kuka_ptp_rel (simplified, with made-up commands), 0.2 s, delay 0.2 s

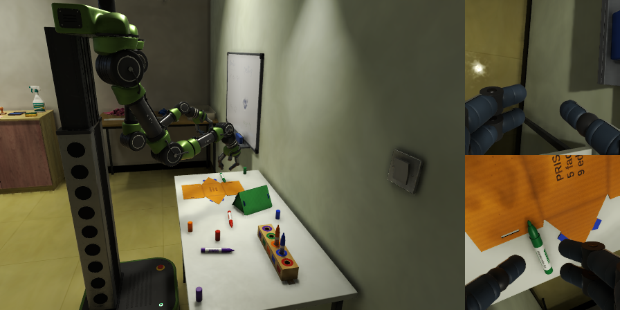R joints -34 21 81 -10 -74 -126, 534 129 868, -17 33 -93, -95 20 24, 29, tips 0 -24 145, 12 22 147, -12 22 146. L joints 36 -10 126 23 -52 137, 478 471 980, 41 35 -84, 90 -2 43, 29, tips 0 24 145, 12 -22 146, -12 -22 146. Torso joints 654. Base. Camera 209 -1281 1458, 23 91 -34, 97 -24 3

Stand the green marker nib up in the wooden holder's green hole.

R: PTP_REL {A1 -1.17, A2 0.29, A3 -2.43, A4 -2.84, A5 2.32, A6 0.30}
R: GRIP(29.0)
L: PTP_REL {A1 -0.09, A2 -0.03, A3 0.05, A4 -0.12, A5 0.02, A6 0.09}
L: GRIP(29.3)
